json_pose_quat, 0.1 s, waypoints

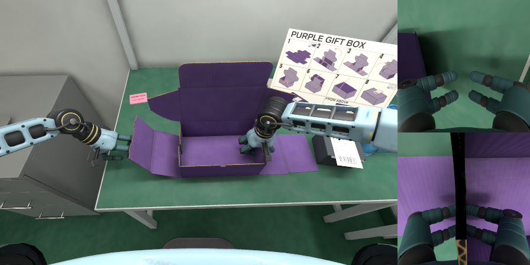R 448 -197 14, 2 0 -100, -4 100 0, 0, tips 19 -6 108, 19 7 108, -19 4 106, -19 -10 106. L 422 245 39, 2 -47 -88, -3 88 -47, 16, tips 19 16 109, 19 -16 109, -19 -16 109, -19 16 109. Base. Head 0 57. Camera 119 2 641, 54 0 -84, 0 -100 0
{"right": {"position": [0.448, -0.197, 0.014], "rotation": [0.010, -0.019, 1.000, 0.000], "gripper": 0.000, "thumb": [0.019, -0.006, 0.108], "index": [0.019, 0.007, 0.108], "middle": [-0.019, 0.004, 0.106], "ring": [-0.019, -0.010, 0.106]}, "left": {"position": [0.422, 0.245, 0.039], "rotation": [0.007, -0.019, 0.970, -0.244], "gripper": 0.016, "thumb": [0.019, 0.016, 0.109], "index": [0.019, -0.016, 0.109], "middle": [-0.019, -0.016, 0.109], "ring": [-0.019, 0.016, 0.109]}, "base": [0.000, 0.000, 0.000], "head": [0.002, 0.996]}

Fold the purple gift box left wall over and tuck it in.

{"right": {"position": [0.447, -0.198, 0.007], "rotation": [-0.002, -0.023, 1.000, 0.000], "gripper": 0.001, "thumb": [0.019, -0.003, 0.105], "index": [0.019, 0.001, 0.104], "middle": [-0.019, 0.001, 0.104], "ring": [-0.019, -0.006, 0.104]}, "left": {"position": [0.424, 0.237, 0.039], "rotation": [0.007, -0.016, 0.970, -0.241], "gripper": 0.029, "thumb": [0.019, 0.024, 0.110], "index": [0.019, -0.025, 0.110], "middle": [-0.019, -0.025, 0.110], "ring": [-0.019, 0.024, 0.110]}, "head": [0.001, 0.992]}
